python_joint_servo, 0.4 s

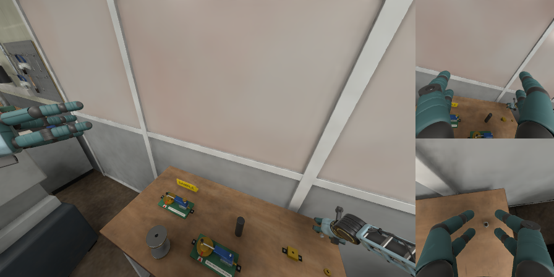R joints 13 75 -47 84 46 -38 154, 448 -565 52, 39 -29 -87, -60 -80 0, 34, tips 18 -25 131, 19 25 131, -19 25 131, -19 -25 131. L joints 31 40 31 132 -90 82 -67, 428 257 620, 74 -67 -7, -59 -70 40, 112, tips 19 66 131, 19 -66 131, -19 -66 131, -19 66 131. Torso joints 750. Base. Camera 143 -6 737, 86 -5 -50, -6 -100 0
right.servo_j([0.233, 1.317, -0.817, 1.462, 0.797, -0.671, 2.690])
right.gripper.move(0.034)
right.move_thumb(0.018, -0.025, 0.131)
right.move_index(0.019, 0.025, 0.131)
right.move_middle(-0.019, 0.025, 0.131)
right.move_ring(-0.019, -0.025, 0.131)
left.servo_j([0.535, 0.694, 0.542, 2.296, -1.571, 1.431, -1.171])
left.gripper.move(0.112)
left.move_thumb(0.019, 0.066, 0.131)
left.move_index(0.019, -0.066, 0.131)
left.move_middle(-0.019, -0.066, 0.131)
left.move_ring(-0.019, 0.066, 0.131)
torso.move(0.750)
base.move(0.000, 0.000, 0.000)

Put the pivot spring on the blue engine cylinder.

right.servo_j([0.275, 1.204, -0.825, 1.303, 0.813, -0.645, 2.581])
right.gripper.move(0.016)
right.move_thumb(0.018, -0.016, 0.131)
right.move_index(0.019, 0.015, 0.131)
right.move_middle(-0.019, 0.017, 0.131)
right.move_ring(-0.019, -0.017, 0.131)
left.servo_j([0.534, 0.694, 0.543, 2.297, -1.571, 1.431, -1.171])
